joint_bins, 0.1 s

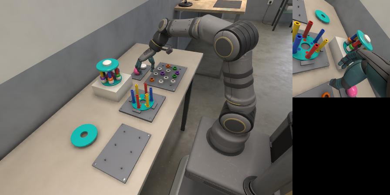R joints 6 12 -27 95 44 66 -83, 478 -122 108, 0 0 -100, 81 58 0, 40, tips 13 13 105, 18 66 105, 3 66 105. Torso joints 435. Base. Camera 163 454 545, 36 -63 -68, -90 -44 -7

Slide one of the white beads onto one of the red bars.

137 141 129 114 131 144 112 115 128 129 128 128 128 128 128 129 128 128 128 128 128
